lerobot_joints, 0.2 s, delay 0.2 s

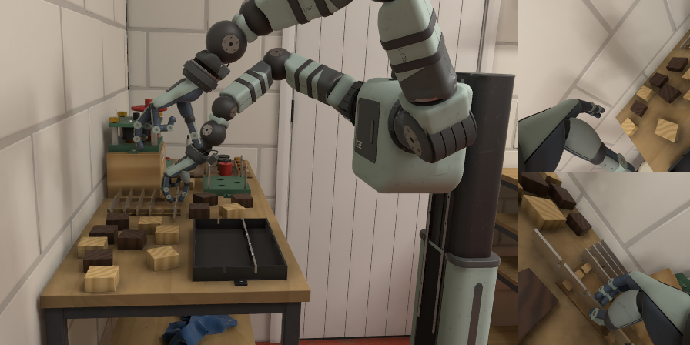R joints 123 47 33 105 31 17 -40, 548 -291 30, 0 -1 -100, 100 1 0, 13, tips 13 26 104, 20 53 105, 5 52 105, -8 34 55. L joints 153 21 39 105 45 -13 -12, 540 155 254, 0 0 -100, -100 0 0, 81, tips 13 11 103, 20 -89 104, 6 -89 105, -8 -34 56. Torso joints 715. Base. Camera 489 1058 404, -12 -97 -22, -99 11 3
{"right_j1.pos": 123.0, "right_j2.pos": 47.2, "right_j3.pos": 32.6, "right_j4.pos": 105.5, "right_j5.pos": 31.0, "right_j6.pos": 16.5, "right_j7.pos": -39.9, "right_grip.pos": 17, "right_thumb_x.pos": 12.8, "right_thumb_y.pos": 26.3, "right_thumb_z.pos": 104.4, "right_index_x.pos": 19.6, "right_index_y.pos": 52.7, "right_index_z.pos": 105.4, "right_middle_x.pos": 5.1, "right_middle_y.pos": 52.2, "right_middle_z.pos": 105.0, "right_ring_x.pos": -8.3, "right_ring_y.pos": 33.6, "right_ring_z.pos": 55.0, "left_j1.pos": 152.6, "left_j2.pos": 21.3, "left_j3.pos": 38.5, "left_j4.pos": 104.9, "left_j5.pos": 44.8, "left_j6.pos": -13.4, "left_j7.pos": -12.0, "left_grip.pos": 100, "left_thumb_x.pos": 12.6, "left_thumb_y.pos": 10.6, "left_thumb_z.pos": 103.2, "left_index_x.pos": 19.7, "left_index_y.pos": -88.9, "left_index_z.pos": 104.3, "left_middle_x.pos": 5.5, "left_middle_y.pos": -89.5, "left_middle_z.pos": 105.3, "left_ring_x.pos": -8.3, "left_ring_y.pos": -33.6, "left_ring_z.pos": 55.9, "t1.pos": 715.3, "forward.pos": 0.0, "left.pos": 0.0, "turn_left.pos": 0.0}

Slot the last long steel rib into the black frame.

{"right_j1.pos": 123.1, "right_j2.pos": 47.2, "right_j3.pos": 32.6, "right_j4.pos": 105.5, "right_j5.pos": 31.0, "right_j6.pos": 16.5, "right_j7.pos": -39.9, "right_grip.pos": 0, "right_thumb_x.pos": 12.8, "right_thumb_y.pos": 34.0, "right_thumb_z.pos": 104.5, "right_index_x.pos": 19.6, "right_index_y.pos": 43.8, "right_index_z.pos": 105.6, "right_middle_x.pos": 5.1, "right_middle_y.pos": 45.0, "right_middle_z.pos": 105.1, "right_ring_x.pos": -8.3, "right_ring_y.pos": 33.6, "right_ring_z.pos": 55.1, "left_j1.pos": 152.6, "left_j2.pos": 21.3, "left_j3.pos": 38.5, "left_j4.pos": 104.9, "left_j5.pos": 44.8, "left_j6.pos": -13.4, "left_j7.pos": -12.0, "left_grip.pos": 100, "left_thumb_x.pos": 12.6, "left_thumb_y.pos": 10.3, "left_thumb_z.pos": 103.3, "left_index_x.pos": 19.2, "left_index_y.pos": -89.0, "left_index_z.pos": 104.3, "left_middle_x.pos": 5.6, "left_middle_y.pos": -89.5, "left_middle_z.pos": 105.3, "left_ring_x.pos": -8.4, "left_ring_y.pos": -33.3, "left_ring_z.pos": 56.4, "t1.pos": 715.3, "forward.pos": 0.0, "left.pos": 0.1, "turn_left.pos": 0.0}
